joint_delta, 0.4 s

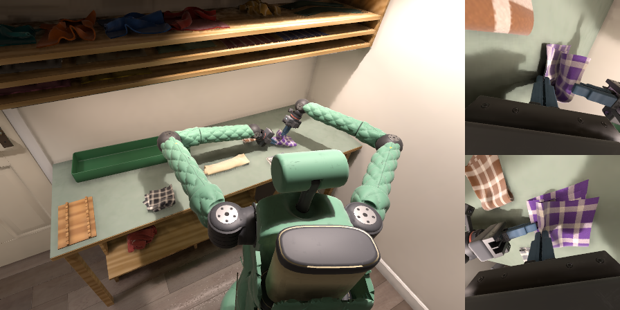R joints 93 41 -92 90 114 -78 -153, 839 -134 73, -14 40 -90, 30 -85 -43, 2. L joints 90 34 -99 102 90 -29 -93, 820 -80 20, 27 -74 -62, 21 -58 78, 2. Torso joints 457. Base. Camera -416 268 1045, 73 -5 -68, -3 -100 4

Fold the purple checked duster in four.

R500500500500500500500498 L503506503506505494499516 B500500500
